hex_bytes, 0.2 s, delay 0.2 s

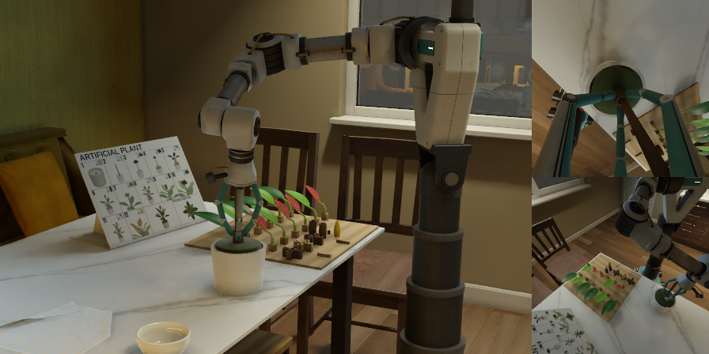R -64 554 1826, -4 97 23, -3 -23 97, 22, tips 0 -16 199, 15 9 200, -15 9 199. Base. Camera 698, 0 22 98, 100 -1 0

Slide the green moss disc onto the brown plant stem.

7F87FD809800800800F61800800800800800800800800800800800800
